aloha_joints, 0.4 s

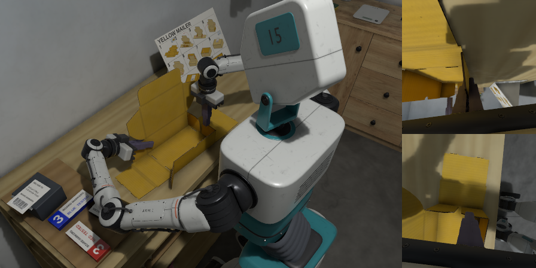R joints 87 39 -83 104 88 -95 -24, 448 -156 90, 0 0 -100, -100 1 0, 0. L joints 57 29 -57 60 117 -72 -76, 560 55 44, -5 -87 -50, 100 -1 -9, 3. Torso joints 291. Base. Camera -229 599 1025, 49 -52 -70, -73 -69 0
[0.999, 0.511, -0.994, 1.041, 2.049, -1.264, -1.330, 0.02, 1.511, 0.673, -1.454, 1.816, 1.541, -1.660, -0.422, 0.00, 0.291, 0.000, 0.000, 0.000]

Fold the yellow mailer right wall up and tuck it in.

[0.994, 0.504, -0.995, 1.028, 2.048, -1.263, -1.343, 0.00, 1.490, 0.669, -1.464, 1.796, 1.521, -1.639, -0.437, 0.00, 0.290, 0.000, 0.000, 0.000]
